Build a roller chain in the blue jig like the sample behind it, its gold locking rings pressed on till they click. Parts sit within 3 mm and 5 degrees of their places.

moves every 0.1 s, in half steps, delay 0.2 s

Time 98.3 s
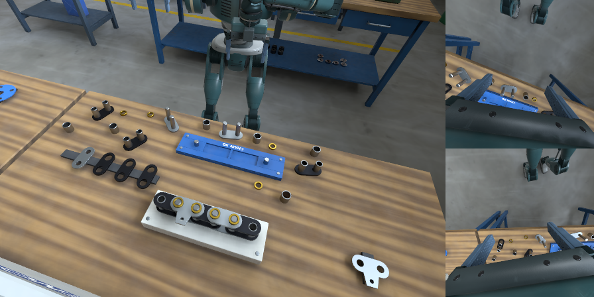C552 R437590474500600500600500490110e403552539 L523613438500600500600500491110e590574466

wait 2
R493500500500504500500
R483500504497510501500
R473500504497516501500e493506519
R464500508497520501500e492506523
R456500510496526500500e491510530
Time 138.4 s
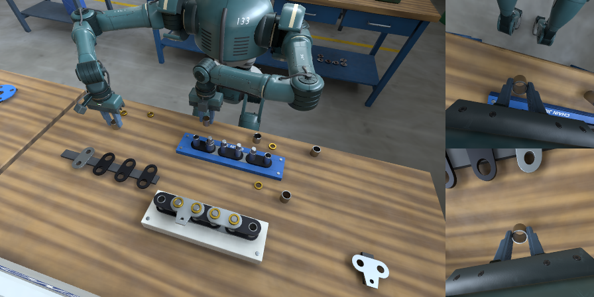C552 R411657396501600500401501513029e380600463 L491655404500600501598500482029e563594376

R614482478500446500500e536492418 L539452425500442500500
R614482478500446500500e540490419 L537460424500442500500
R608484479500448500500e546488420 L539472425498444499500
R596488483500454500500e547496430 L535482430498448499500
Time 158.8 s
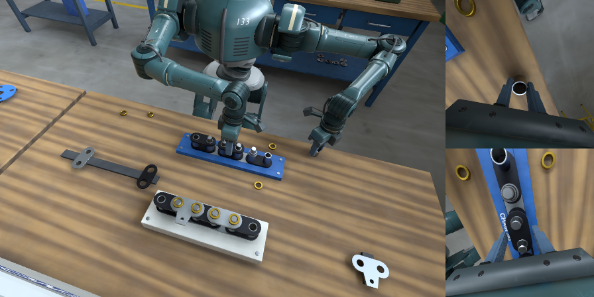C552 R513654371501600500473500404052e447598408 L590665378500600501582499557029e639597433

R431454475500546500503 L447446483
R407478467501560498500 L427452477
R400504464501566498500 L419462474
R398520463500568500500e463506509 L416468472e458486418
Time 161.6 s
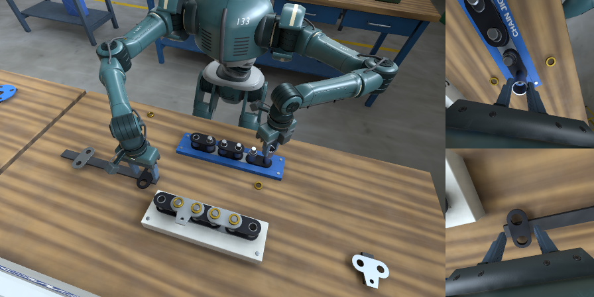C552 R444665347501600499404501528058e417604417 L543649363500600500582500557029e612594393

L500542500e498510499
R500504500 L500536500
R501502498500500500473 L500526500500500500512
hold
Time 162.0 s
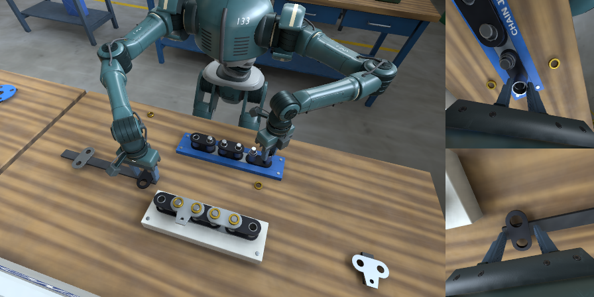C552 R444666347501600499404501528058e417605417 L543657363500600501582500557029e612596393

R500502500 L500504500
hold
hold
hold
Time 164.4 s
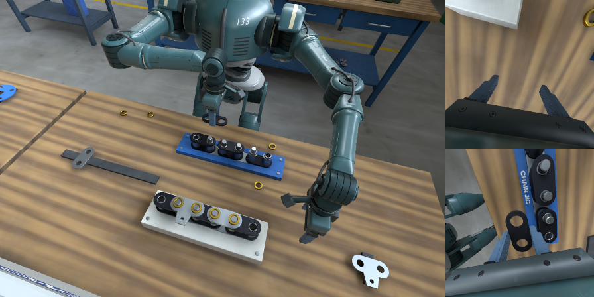C552 R498645393501600500473500404042e425595413 L564661309500600501528499596088e586599380

hold
B500501500
B501505500
B504511500
B507517500
B508523500
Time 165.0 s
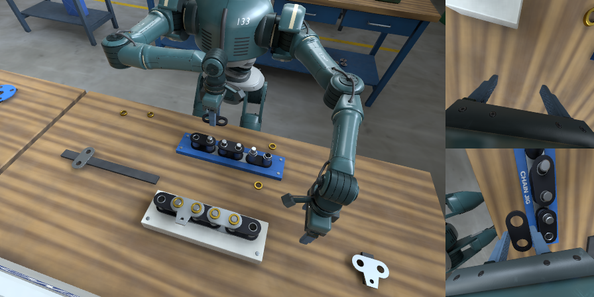C552 R499645393501600499473500404042e427595412 L565661308500600501528499596088e588599378

R501500498 B510527500
B511531500
B512533500
B513535500
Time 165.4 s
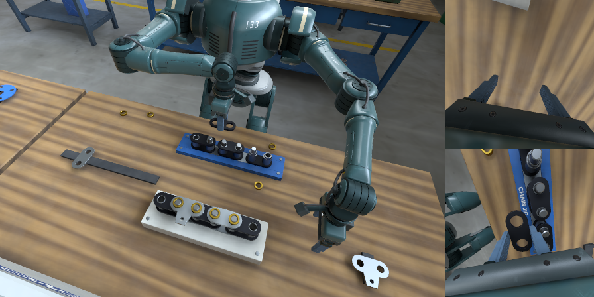C552 R508645386501600499473500404042e437595405 L574661302500600501528499596088e598599371

B513536501
B513536501
B512534500
B512532500
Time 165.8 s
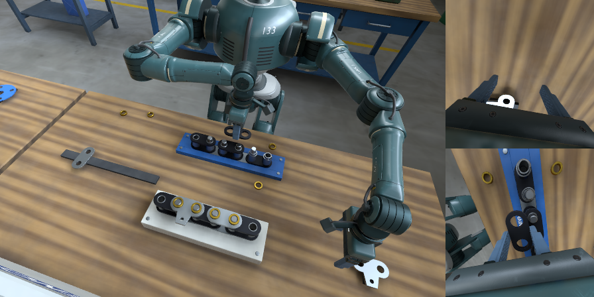C552 R521645376501600500473500404042e450595395 L587661292500600501527499596088e612599362

B511529500
B509525500
B507520500
B505514500
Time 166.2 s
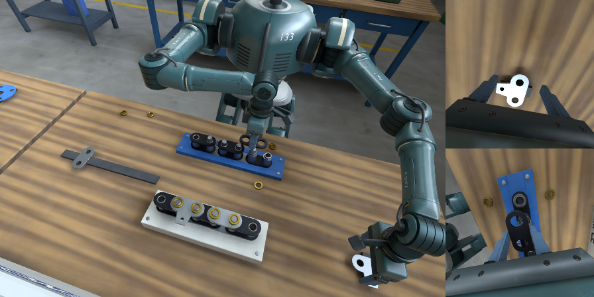C552 R533645368501600500473500404042e461595387 L599661283500600501527499596088e623599354

B503509500
hold
hold
hold
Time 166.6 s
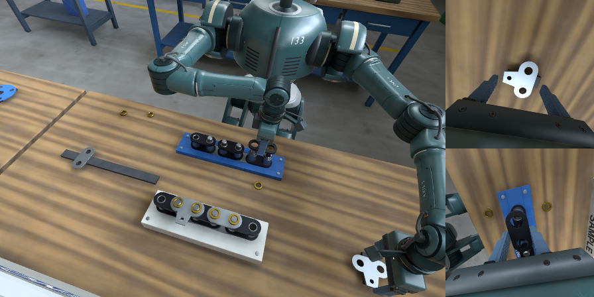C552 R538645364501600500473500404042e465595384 L604661280500600501527499596088e626599351

hold
hold
R498510499 L498514499
R498522499 L496528500
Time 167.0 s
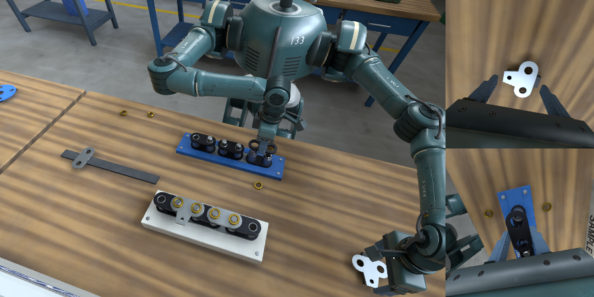C552 R538645365501600500473500404042e465595385 L604661280500600501527499596088e626599351

R498530499502502501500 L497526498
R498528499 L500514500
R500524500500500500500 L500506500
R502518501 L502504501
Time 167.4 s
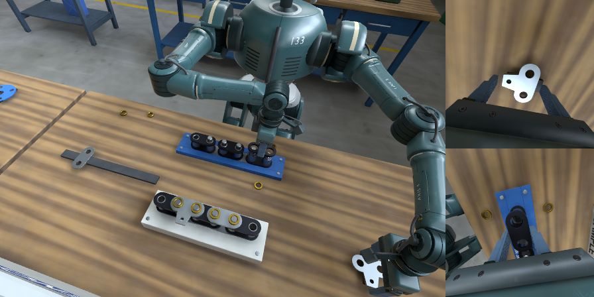C552 R537650364500600500472500404042e465598385 L603665280500600501527499596088e625601351

R500514500 L500504500
R500512500500500500510 L500504500500500500472
R500508500
hold
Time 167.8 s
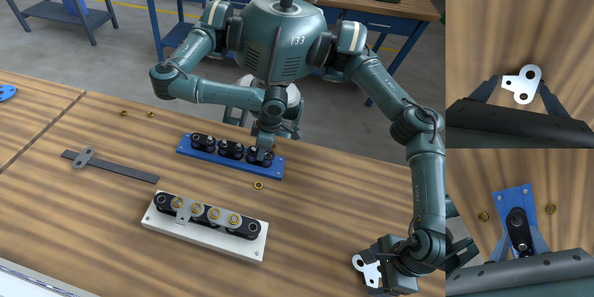C552 R538654364501600500473500404042e465600385 L603666280500600501527499596088e625602351

hold
hold
hold
R500496500 L499496502
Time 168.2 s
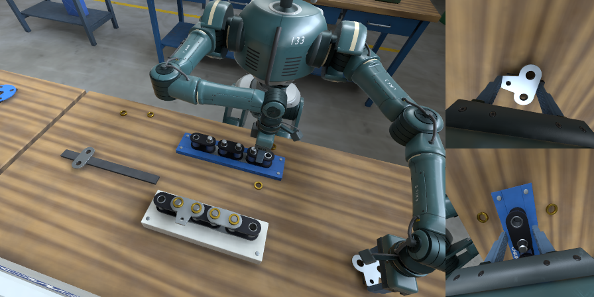C552 R538655364501600500473500404052e465600385 L603666280500600501527499596071e625602351

R498472499 L488478511
R488446500500504500500 L472458525
R448440500500516500500 L446452546
R403454499500528500500 L426460567
R376480501500536500500 L414470575
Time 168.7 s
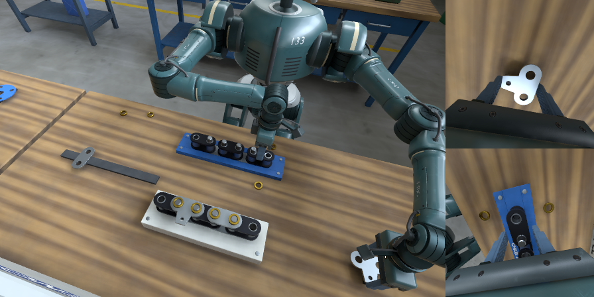C552 R536647364501600500470500405052e461595386 L599661284500600501527499596071e630598352

R365502499500540500503 L410476580
R365512499500542500500 L410482580
R365514499502542501500 L410484580
R365516499502540501500 L408484581
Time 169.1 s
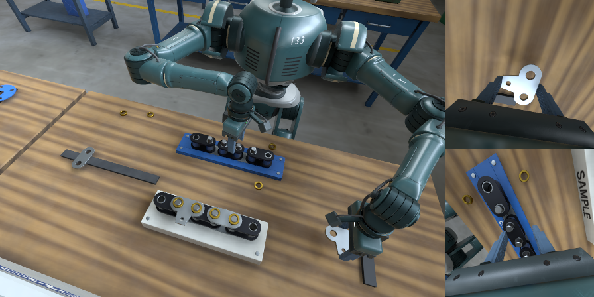C552 R509644364501600500445500416055e439596401 L581655300500600501527499596071e633596354

R366516497500540500500 L409482579
R366514497500540500500 L410482580e464484489
R365514499500540500500 L410482580
R365514499500542500500 L410484580
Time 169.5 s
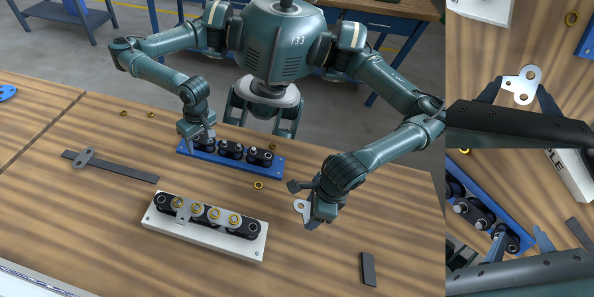C552 R479647363501600500422501437055e425598420 L561652318500600501527499596071e627594351

R366514497500542500500e475494560 L411484579
R366514497502540501500e483494549 L410482580
R366514497499540502503 L411482579
R363516498499542502500 L409482579
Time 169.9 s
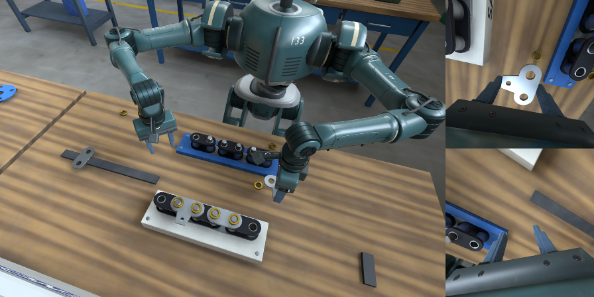C552 R449650363502600500407502464055e420598433 L542648335500600501527499596071e614591349

R363514498500540500500 L409482579
R365514496500540500500 L410484580
R369516497500540500500 L413484580
R372520496499540502500 L415488576
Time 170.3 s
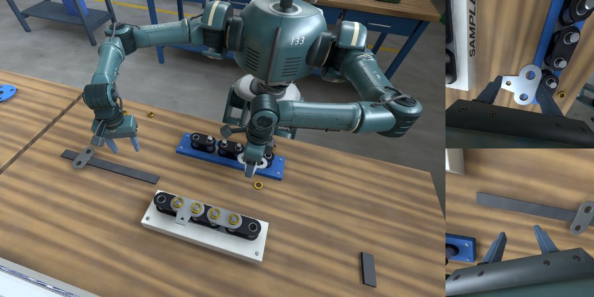C552 R420653363502600500400502494058e418599438 L522645352500600501527499596071e595589349

R382524495499536502500 L421496571
R411534495501528503500 L439510554
R441540495501518503500 L457520537
R472528496499508502500 L479516518
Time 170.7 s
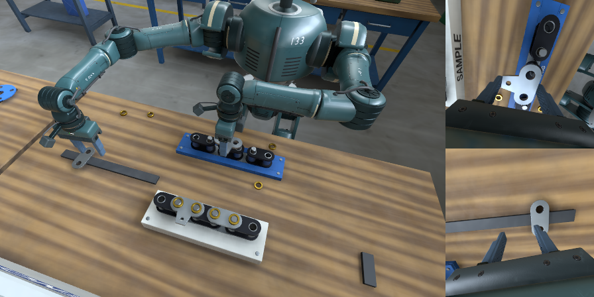C552 R393658362501600499402502522058e420601432 L505643368500600501528499596071e577589353

L494506506
hold
L503498499499500502500
L500498500
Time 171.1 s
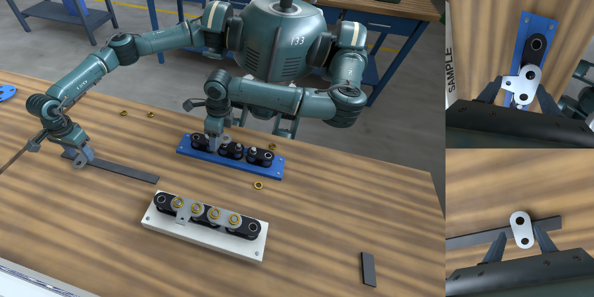C552 R387663362501600499404501528058e421602429 L501646371500600501527499596071e574590354

hold
hold
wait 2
R499500497
hold
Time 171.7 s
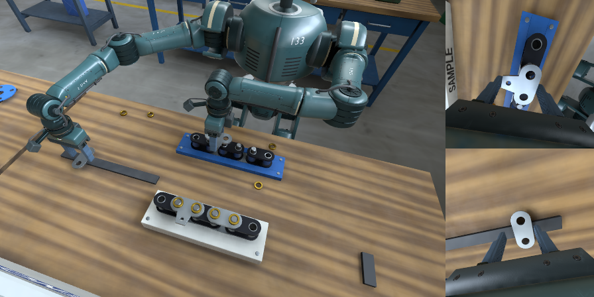C552 R387663362500600499404501527058e421602429 L501646371499600501527500596071e574590354

hold
hold
R495508508 L499504502
R490516515501500498500 L496508502
R492516512 L495510504500498500500
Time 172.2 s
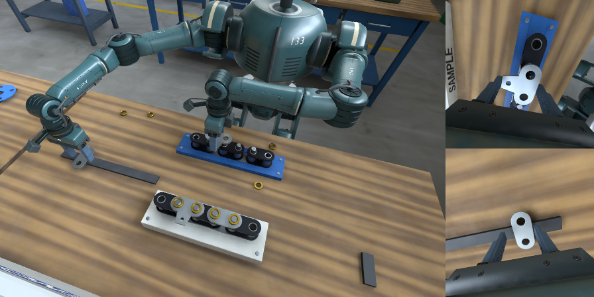C552 R387663362500600499404501527058e421603429 L501646371499600501527500596071e574590354

R498510503 L495512504
R502506501 L498516503
R500506500 L499520502
R500504500 L499520502
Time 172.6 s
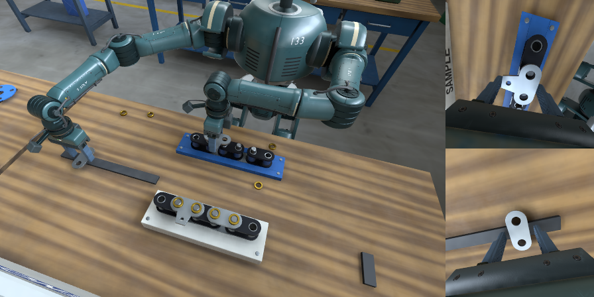C552 R386666364501600500404501527058e421603430 L500649372499600500527500596071e573591354

R501504498500500500473 L500520500500500500510
L500512500
hold
hold
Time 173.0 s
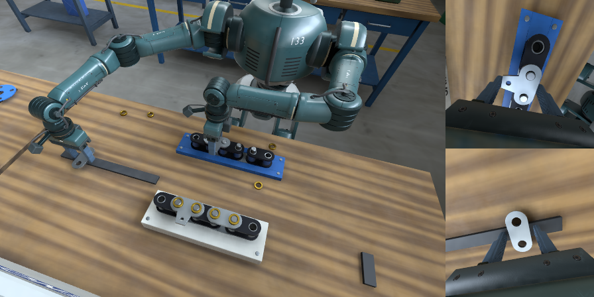C552 R386667364501600500404501528047e421604430 L500653372499600501527500596078e573593354

R503496499 L500498500
R519474500500494500500 L500484500
R541450503500486500500 L503464499
R581446504500474500500 L510444495
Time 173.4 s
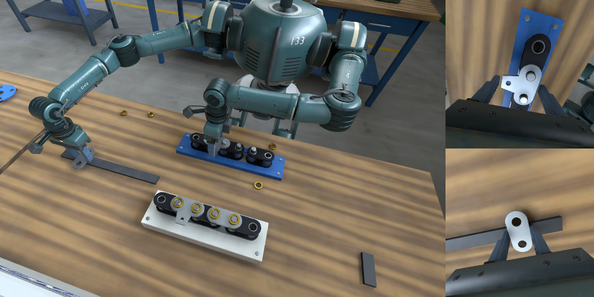C552 R387666364501600500404501527042e421603431 L499653372499600501526500596081e573593354

R613458506500464500500e486478544 L524434489500500500494
R630470505500458500500 L551452473
R634478506501458498500 L575482460501500498492
R635482504501458498500 L585504453
